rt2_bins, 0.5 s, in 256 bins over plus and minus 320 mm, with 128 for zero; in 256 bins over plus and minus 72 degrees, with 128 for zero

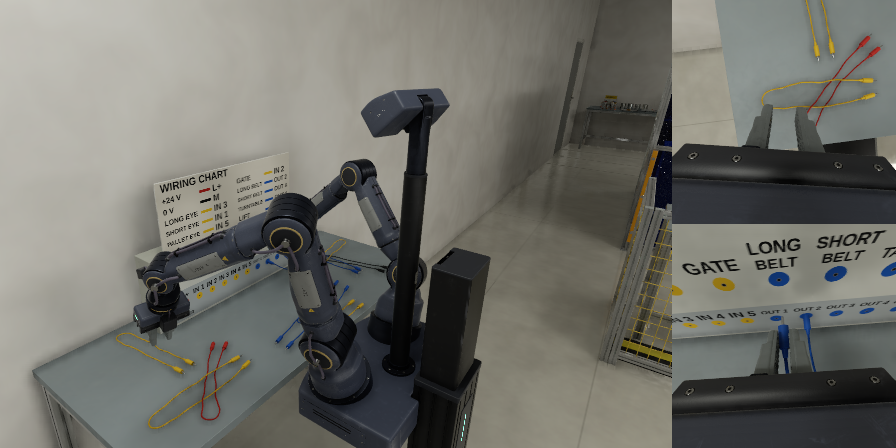R 666 -255 179, 71 -1 -71, -1 -100 0, 11. L 408 408 253, 37 -7 -93, -21 -98 0, 26. Base. Camera -421 873 890, 53 -76 -37, -81 -58 2

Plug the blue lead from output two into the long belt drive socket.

0 137 128 134 129 128 128 255 128 128 128 128 128 128 195 128 128 128
